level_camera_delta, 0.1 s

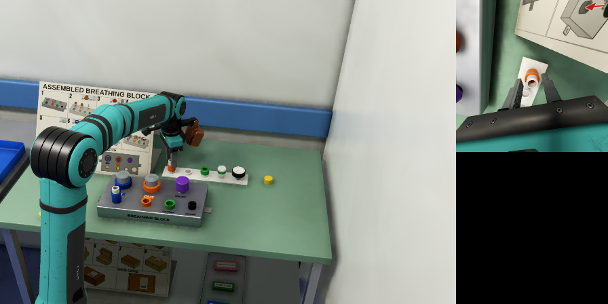R -145 992 1353, 0 100 0, -41 0 91, 38. Base. Camera 1845, 3 57 82, 100 -5 0

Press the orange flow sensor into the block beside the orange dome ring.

R500500500 B500500500
